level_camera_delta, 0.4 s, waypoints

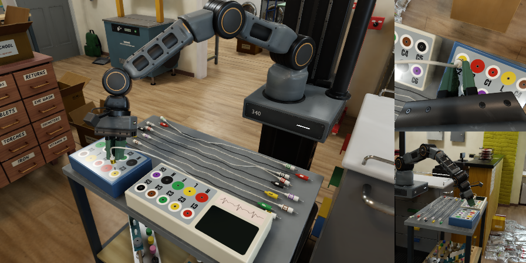R -214 426 566, -5 89 -46, -99 0 12, 11. Base. Camera 1372, 0 53 85, 100 -1 0

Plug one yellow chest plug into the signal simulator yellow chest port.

R498509502500500502497 B500500500
